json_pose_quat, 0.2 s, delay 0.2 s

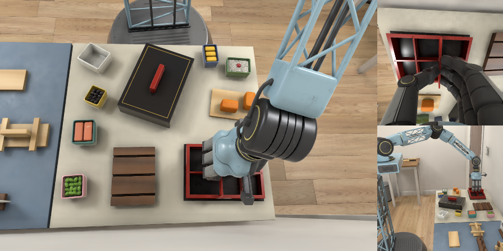R 845 63 70, -1 -11 -99, -17 -98 11, 0, tips 0 -12 175, 30 9 178, 0 10 177, -30 10 178. Camera 939 -83 703, -31 12 -94, 16 98 7
{"arm": {"position": [0.845, 0.063, 0.070], "rotation": [0.053, 0.995, -0.084, -0.002], "gripper": 0.000, "thumb": [0.000, -0.012, 0.175], "index": [0.030, 0.009, 0.178], "middle": [0.000, 0.010, 0.177], "ring": [-0.030, 0.010, 0.178]}}

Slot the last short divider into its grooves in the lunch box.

{"arm": {"position": [0.844, 0.063, 0.067], "rotation": [0.053, 0.995, -0.088, -0.003], "thumb": [0.000, 0.007, 0.166], "index": [0.030, -0.002, 0.173], "middle": [0.000, 0.000, 0.173], "ring": [-0.030, 0.000, 0.174]}}
